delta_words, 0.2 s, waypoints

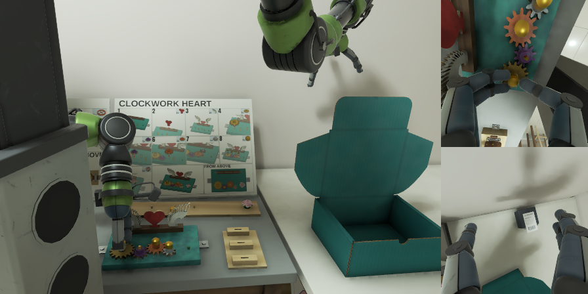R 355 115 1028, 34 81 48, 93 -37 -5, 126, tips 0 -75 146, 12 74 147, -12 74 147. L -195 431 579, 0 100 0, 21 0 -98, 13, tips 0 16 129, 12 -15 131, -12 -15 131. Base. Camera 463, 1 33 94, 100 -3 0

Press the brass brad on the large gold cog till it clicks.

R right 0 L up 14 near 1 tipaway 0 open 1t500500500i500499500m500500500 B500500500
